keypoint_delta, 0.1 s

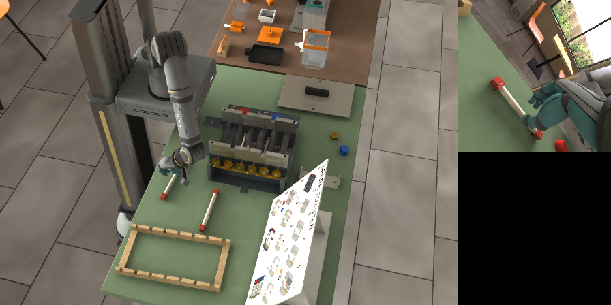R -233 1415 1095, 7 98 20, -94 0 35, 23, tips 12 21 104, 18 57 106, 4 57 105. Base. Camera 1458, -2 77 64, 100 3 0

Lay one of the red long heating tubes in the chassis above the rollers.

R499519501505501498497501502t500500500i500500500m500500500 B500500500
